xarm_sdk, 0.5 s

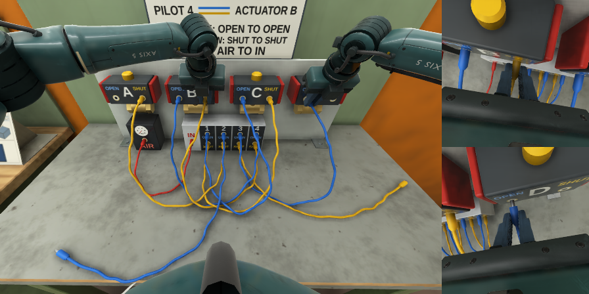R 599 -268 236, 50 0 -87, 0 -100 0, 12. L 615 48 237, 50 2 -87, -1 -100 -3, 13. Base. Head 0 42. Camera 112 0 493, 74 0 -67, 0 -100 0
right.set_servo_cartesian([599.0, -267.7, 236.2, 179.7, -29.9, 0.4])
right.set_gripper_position(96)
left.set_servo_cartesian([615.1, 47.9, 236.8, -178.3, -29.8, -1.3])
left.set_gripper_position(98)
base.move(0.0, 0.0, 0.0)
head.move(0.0, 42.0)

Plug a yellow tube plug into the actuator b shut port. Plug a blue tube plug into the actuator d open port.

right.set_servo_cartesian([603.3, -268.0, 235.1, 179.7, -29.9, 0.3])
right.set_gripper_position(0)
left.set_servo_cartesian([612.5, 48.4, 237.3, -178.6, -30.8, -1.2])
left.set_gripper_position(217)
base.move(0.4, -0.1, 0.0)
head.move(0.1, 42.0)
